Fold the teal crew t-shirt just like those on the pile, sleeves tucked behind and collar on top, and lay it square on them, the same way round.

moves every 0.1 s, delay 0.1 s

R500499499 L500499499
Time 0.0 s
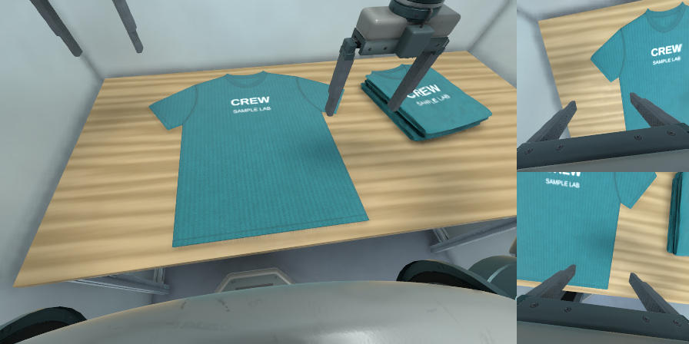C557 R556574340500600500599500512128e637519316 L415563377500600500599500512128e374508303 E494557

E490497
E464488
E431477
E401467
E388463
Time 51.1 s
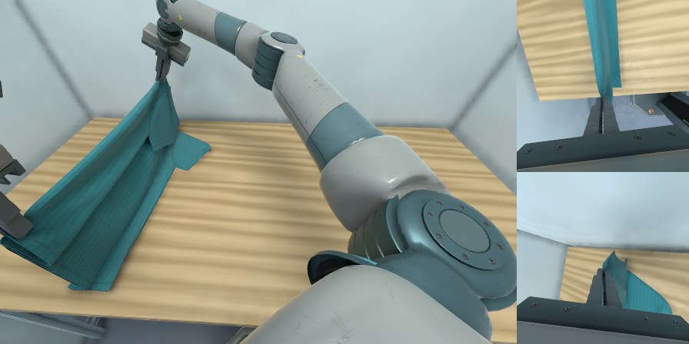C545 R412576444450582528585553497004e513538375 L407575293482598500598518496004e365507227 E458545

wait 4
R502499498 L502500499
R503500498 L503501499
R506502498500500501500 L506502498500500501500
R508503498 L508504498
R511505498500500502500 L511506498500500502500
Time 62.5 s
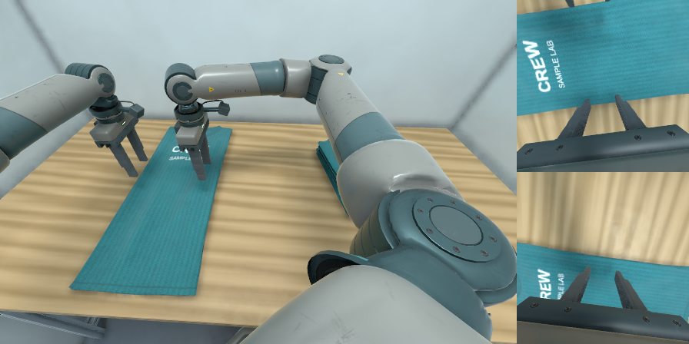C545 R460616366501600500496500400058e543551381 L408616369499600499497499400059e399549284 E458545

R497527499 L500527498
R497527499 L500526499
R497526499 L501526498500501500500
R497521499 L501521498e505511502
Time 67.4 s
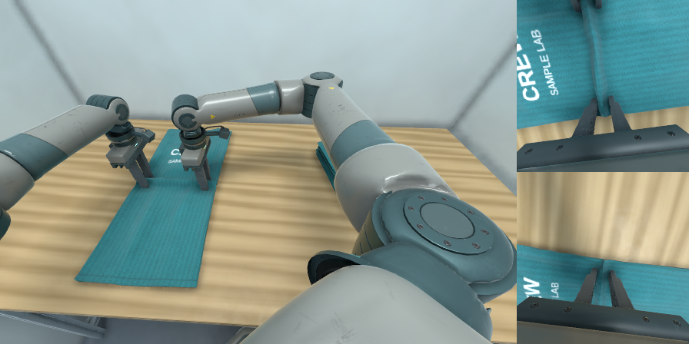C545 R458632367500600500495500400029e542559381 L408632369499600500496500400028e400557285 E458545

R500502499500500499494 L500503498500500499494
hold
R501503498
hold
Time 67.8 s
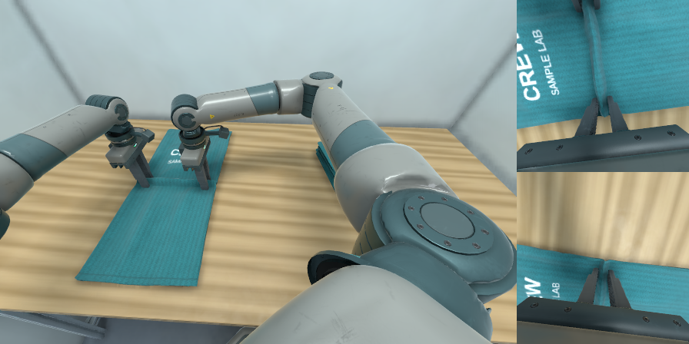C545 R458632367500600500495500400023e541559381 L408632369500600500496500400023e400557284 E458545

R501503498499500500493 L500502498500500500493
hold
L500503498
hold
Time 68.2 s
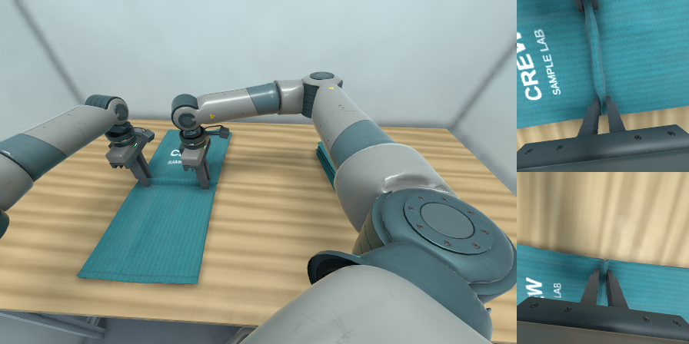C545 R458632367500600500495500400017e542559381 L408632369500600500496500400017e399557284 E458545

R500502499500499500493 L500503498499500500493
hold
hold
R501503498 L500503498500500500500
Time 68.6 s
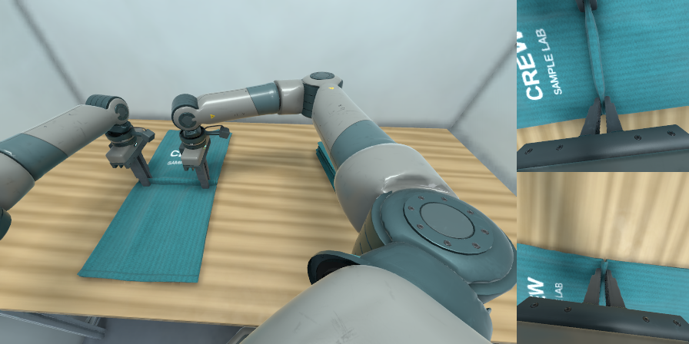C545 R458632367500600500496500400011e542559381 L408632369500600499496499400011e400557285 E458545

R501503498500500500496 L500503498500500500496
hold
hold
hold
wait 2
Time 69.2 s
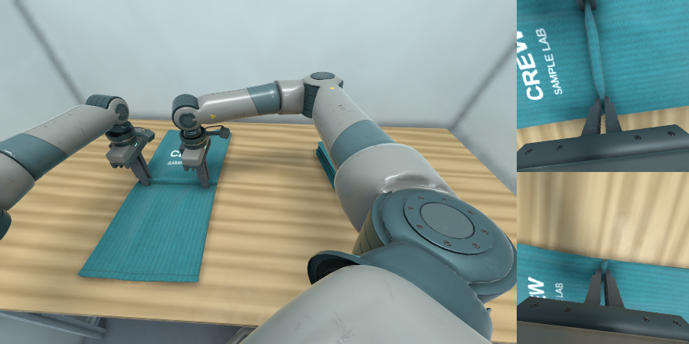C545 R458632367500600500496500400008e542560381 L408632369500600500496500400009e400557285 E458545

R500502499500500499500
hold
R500503498
hold
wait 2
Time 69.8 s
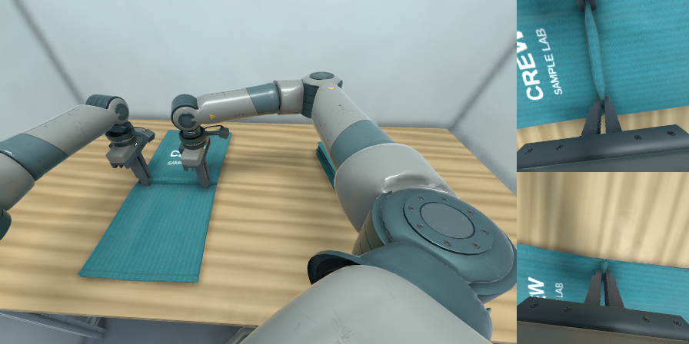C545 R458632367500600500496500400008e542559381 L408632369500600500496500400009e400557285 E458545

hold
R501502498
hold
hold
R500503499
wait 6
R501502498
hold
hold
R500503499
hold
hold
hold
hold
hold
R501502498
hold
hold
R500503499
hold
hold
hold
hold
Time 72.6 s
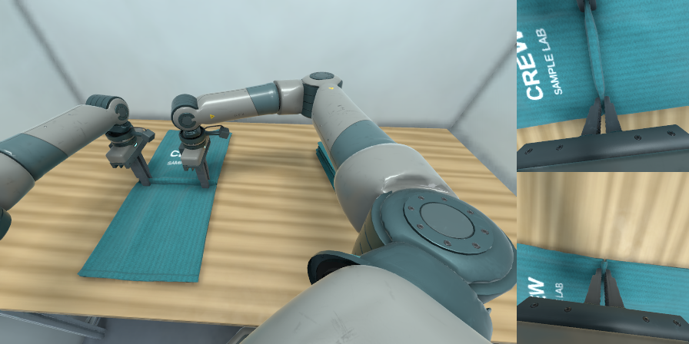C545 R458632367500600500496500400008e542560381 L408632369500600500496500400009e400557285 E458545

R501502498
hold
hold
R500503499
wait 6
R501502498
hold
hold
R500503499
hold
hold
hold
L500502499
hold
hold
hold
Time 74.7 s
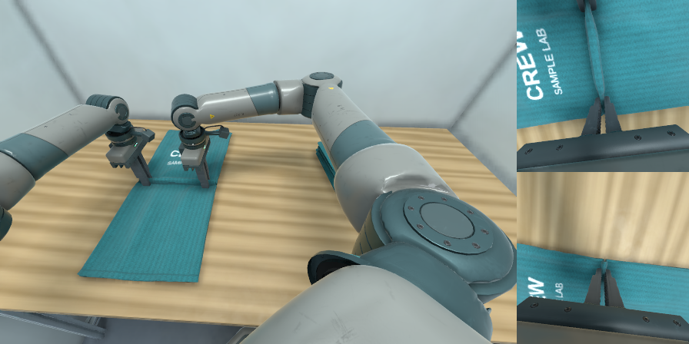C545 R458632367500600500496500400008e542560381 L408631369500600499496499400009e400557285 E458545

R501501498 L500501498
R501499498 L499499498501500499500
R501496498 L499496498
R501493498 L499493498
R500488498 L500489498
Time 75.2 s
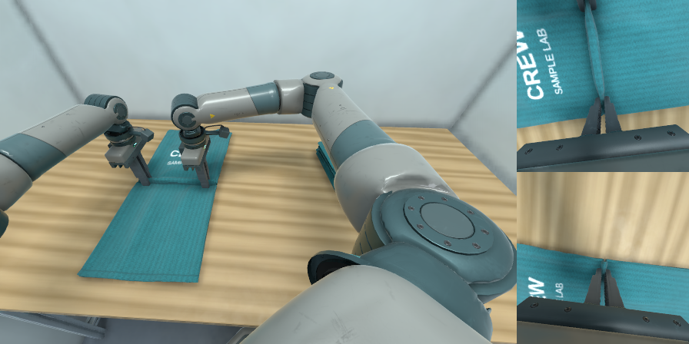C545 R459631367500600500496500400008e542559380 L408631369500600500496500400009e399557284 E458545

R500485498500500501500 L500485498
R500482499 L500482498
R500480499 L500479498
R500477499 L500477498
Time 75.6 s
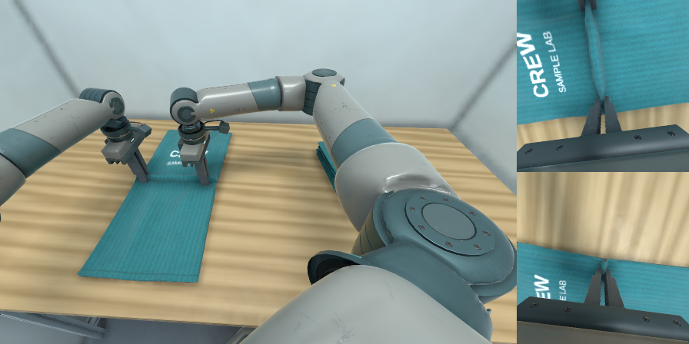C545 R459626366500600500496500400008e543557380 L408626369500600500496500400009e399554283 E458545

R500475499 L500476498
R500473499501500499500 L500474498
R500472499 L501472499501500500500
R500470498502500499500 L501469498502500500500
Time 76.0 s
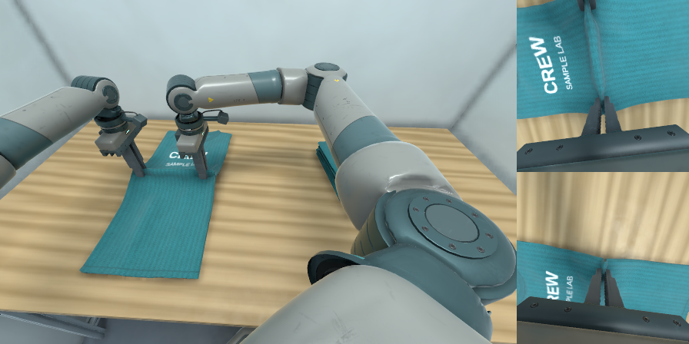C545 R459618367500600500496500400008e542553381 L408618369500600500496500400009e398550283 E458545

R500468498503500500500 L500468498503500500500
R500466498504500500500 L500466498504500500500e494482495
R500465498504500500500 L500465498504500500500e495480495
R500464499505500500500 L500464498505500500500
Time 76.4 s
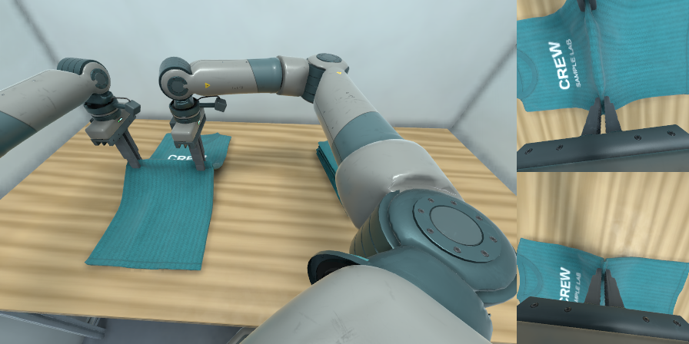C545 R459608366500600504496504400008e542548380 L408608369500600504496504400009e396544281 E458545

R500464499505500499500 L500463498505500500500
R500464499506500499500 L500464498506500499500
R500464498506500499500e494477498 L500464498506500499500
R500464499506500499500e493475497 L500465498506500499500
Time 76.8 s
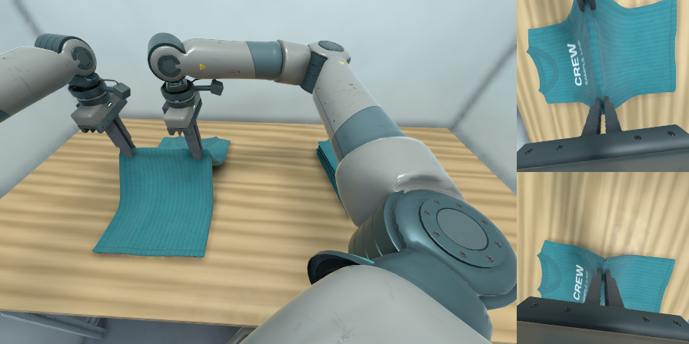C545 R459596367500600510496510401008e540541380 L408596368501600510496510401009e392538278 E458545

R500464499506500500500e496470496 L500464499506500500500
R501465498506500500500e496466494 L500465498506500500500
R501464498506500500500e497468494 L500464499506500500500
R500464498506500499500e496467493 L501464498506500499500
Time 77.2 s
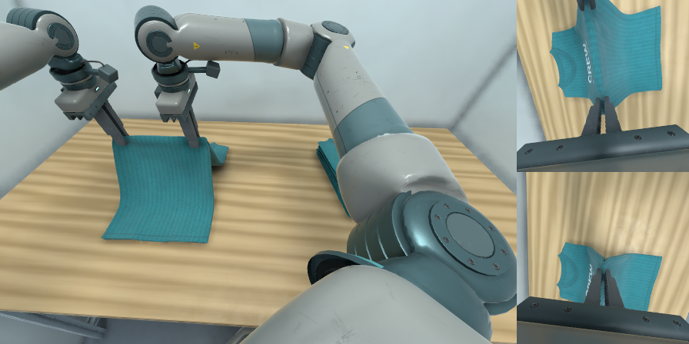C545 R459585367500599516495516401008e539531378 L408585369501599516496516401009e390532275 E458545

R500464498506500499500e496466492 L500464498506500499500
R500465499506500499500e497466491 L500465498506500499500
R500465499506500500500e498466490 L500465498506500500500
R500465499506500500500e499465488 L500465498506500500500
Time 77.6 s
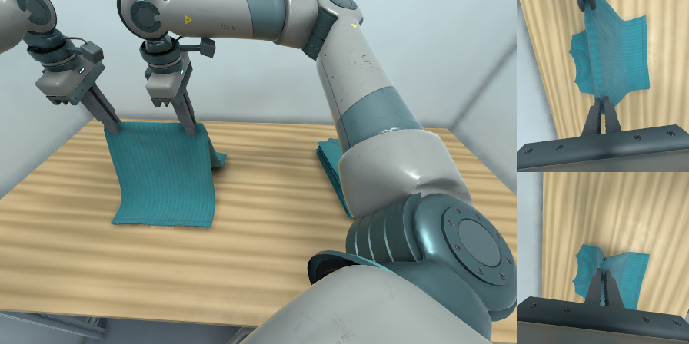C545 R459575367501597522496522403008e539520376 L409575369501597523496523403009e388527272 E458545

R500465499506500500500e498467488 L500465498506500500500
R500465498506500500500e498467487 L500466498506500500500
R500465498506500499500e498467486 L500465498506500500500
R500465498507500499500e498468486 L500466499506500500500
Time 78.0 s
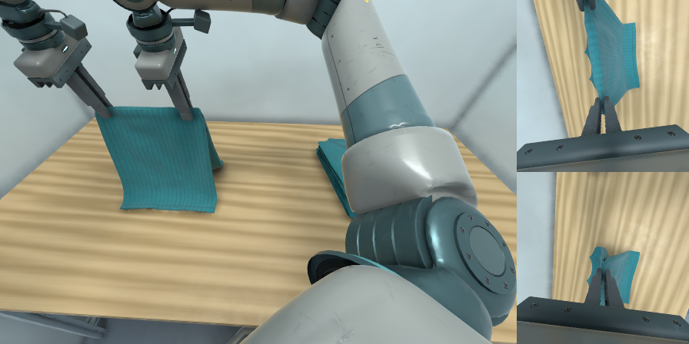C545 R459564367501596528496528404008e539509372 L408564369501596529496529404008e387522269 E458545

R500465498507500499500e498468484 L500466498506500499500
R500465498507500500500e499467483 L500465498507500499500
R500465499506500500500e500470483 L500465498506500499500
R500464499506500500500e500469482 L500464498506500500500
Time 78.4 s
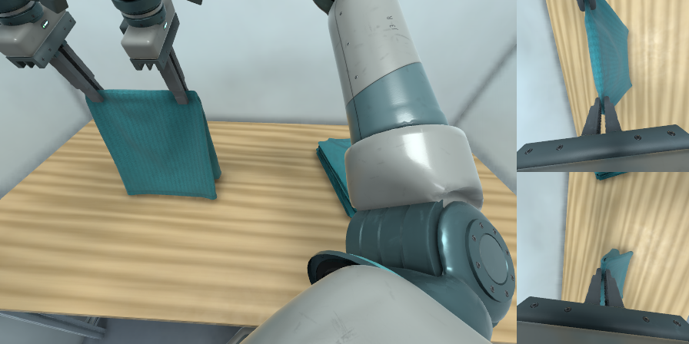C545 R459553367501594535496535406008e539498366 L408553369502594535496535406008e386517267 E458545

R500464498505500500500e500469480 L500464499506500500500
R501465499505500500500e499473482 L500465499505500500500
R500466498505500500500e498478484 L500466498505500500500
R500468498505500499500e498478484 L500468498504500500500
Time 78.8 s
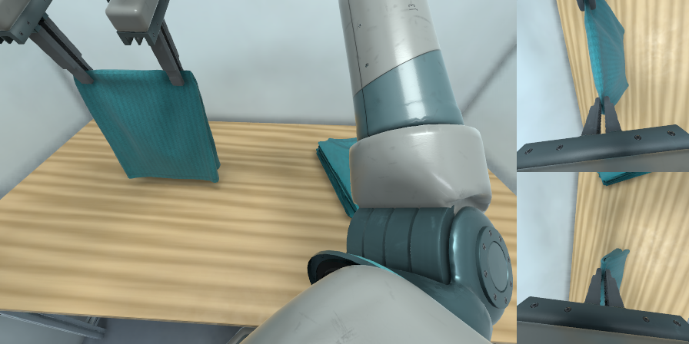C545 R459542367502592540496540408008e540489360 L408542369502592540496540409008e387512265 E458545

R500470498e499476482 L500471498504500500500
R500472499504500500500e499479483 L500472498504500500500
R500474498503500500500e499484486 L500474498
R500477498503500500500e499487488 L500477498503500500500
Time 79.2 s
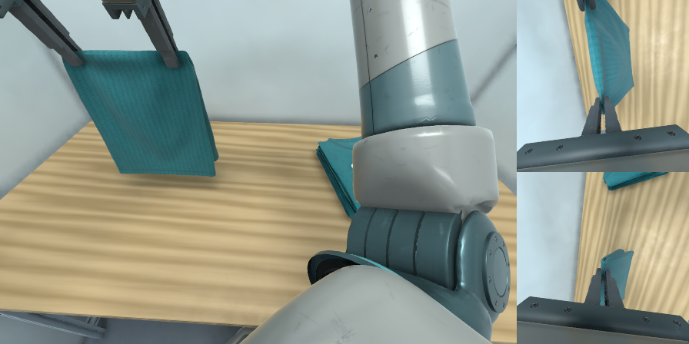C545 R459533367502590543496543410008e540482355 L408533369502590544496544410008e388508264 E458545

R500479499503500500500e498487488 L500479499503500500500
R500481499e499486487 L500482499
R500484498502500500500e499487488 L500484498502500500500
R500486498502500500500e499490490 L500486498502500500500
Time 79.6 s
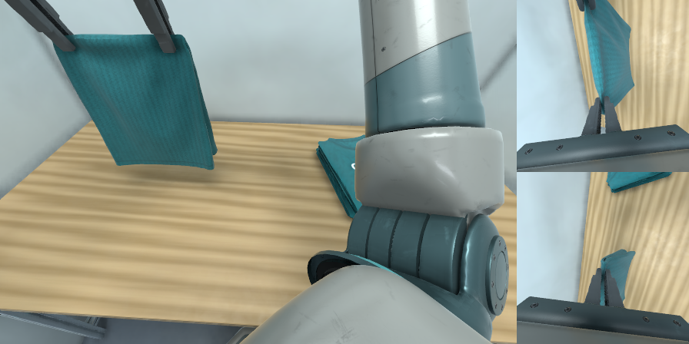C545 R459527367502589545496545411008e541477351 L408527369502589546496546411008e390505264 E458545

R500488498 L500488498
R500490499 L500490498
R500493499 L500493498501500500500
R500495498501500500500 L500495498
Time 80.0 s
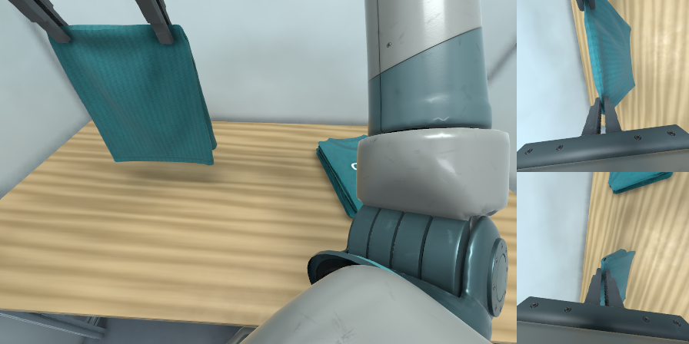C545 R459524367502589546496546411008e541475349 L408524369502588547496547412008e391504264 E458545

R500497498
hold
hold
hold
hold
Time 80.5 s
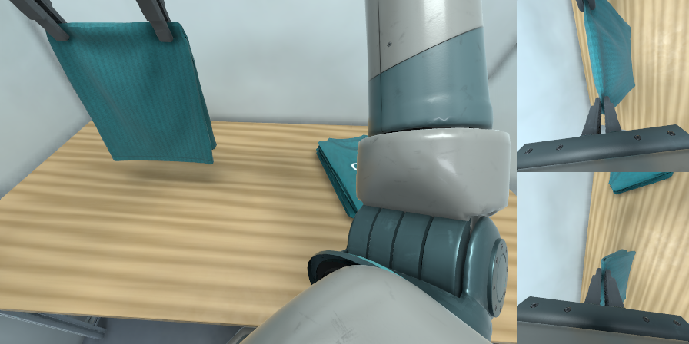C545 R459524367502588547496547412008e541475349 L408524369502588547496547412008e391504263 E458545

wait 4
B500500497
B500500490
B500500480
B499500469
R502499499 B499500460
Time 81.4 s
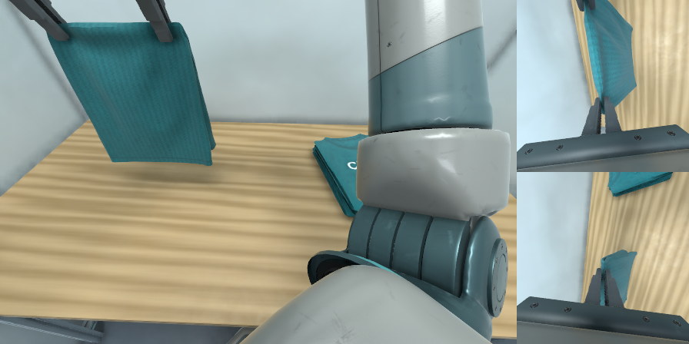C545 R459524367502588547496547412008e543475348 L408524369502588547496547412008e392504265 E458545

B499500451
B499500443
B499499435
B499499429
